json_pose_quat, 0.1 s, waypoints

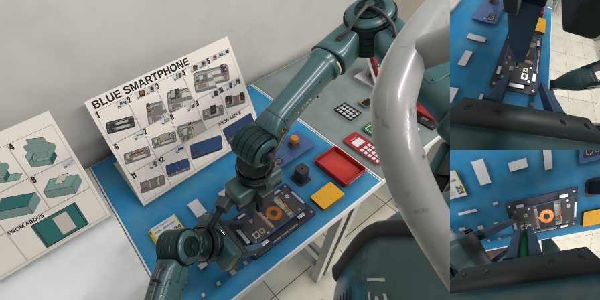R 373 -111 906, 0 0 -100, -25 -97 0, 12. L 361 -69 854, -18 -70 -70, -97 25 0, 60. Base. Camera 151 191 1525, 46 -48 -75, -77 -64 -7
{"right": {"position": [0.373, -0.111, 0.906], "rotation": [0.001, 0.992, -0.125, 0.001], "gripper": 0.012}, "left": {"position": [0.361, -0.069, 0.854], "rotation": [0.308, 0.565, -0.727, 0.240], "gripper": 0.060}, "base": [0.000, 0.000, 0.000]}

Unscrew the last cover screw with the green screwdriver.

{"right": {"position": [0.351, -0.116, 0.901], "rotation": [0.001, 0.993, -0.122, 0.001], "gripper": 0.000}, "left": {"rotation": [0.310, 0.564, -0.727, 0.239]}, "base": [-0.001, 0.000, 0.000]}
